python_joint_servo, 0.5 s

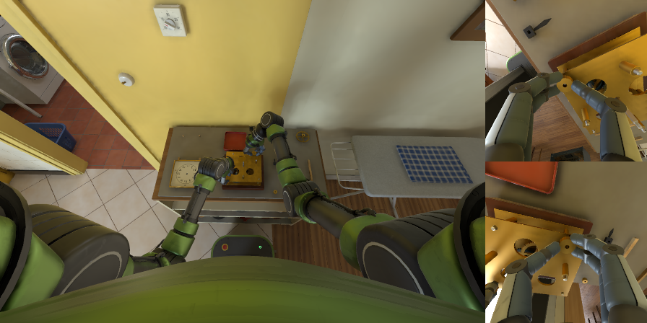R joints -11 22 68 39 -94 85, 573 -58 116, 0 -2 -100, 30 -95 2, 14, tips 0 -16 143, 12 14 146, -12 15 145. L joints -20 -10 108 10 -59 165, 438 76 117, 0 0 -100, 84 -55 0, 14, tips 0 16 144, 12 -14 146, -12 -15 146. Torso joints 818. Base. Head 0 63. Camera 97 1 953, 45 0 -89, 0 -100 0
right.servo_j([-0.190, 0.390, 1.187, 0.678, -1.649, 1.482])
right.gripper.move(0.014)
right.move_thumb(0.000, -0.016, 0.143)
right.move_index(0.012, 0.014, 0.146)
right.move_middle(-0.012, 0.015, 0.145)
left.servo_j([-0.345, -0.177, 1.879, 0.176, -1.026, 2.872])
left.gripper.move(0.014)
left.move_thumb(0.000, 0.016, 0.144)
left.move_index(0.012, -0.014, 0.146)
left.move_middle(-0.012, -0.015, 0.146)
torso.move(0.818)
base.move(0.000, 0.000, 0.000)
head.move(0.001, 1.099)

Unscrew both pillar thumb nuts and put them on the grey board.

right.servo_j([-0.202, 0.472, 1.060, 0.623, -1.842, 1.158])
right.gripper.move(0.018)
right.move_thumb(0.000, -0.019, 0.144)
right.move_index(0.012, 0.017, 0.146)
right.move_middle(-0.012, 0.017, 0.146)
left.servo_j([-0.347, -0.177, 1.882, 0.174, -1.026, 2.873])
left.gripper.move(0.000)
left.move_thumb(0.000, -0.002, 0.136)
left.move_index(0.012, 0.002, 0.139)
left.move_middle(-0.012, 0.001, 0.139)
